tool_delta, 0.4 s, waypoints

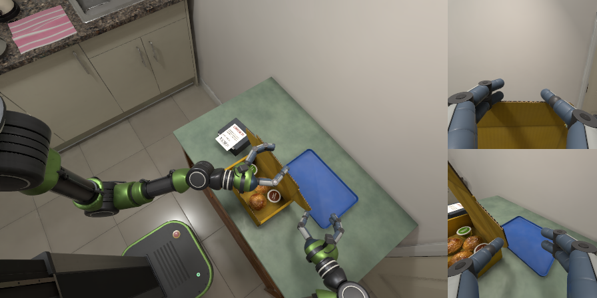R 315 782 124, 26 37 89, 96 -16 -22, 61, tips 0 -39 146, 12 38 147, -12 38 147. L 165 654 276, 87 -13 47, 47 2 -88, 60, tips 0 39 145, 12 -38 147, -12 -38 147. Base. Camera 1830, 1 90 43, 100 -1 0

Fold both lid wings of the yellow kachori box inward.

R499502503500500500499t500500500i500500500m500500500 L449502468500504498499t500500500i500500500m500501500 B500500500
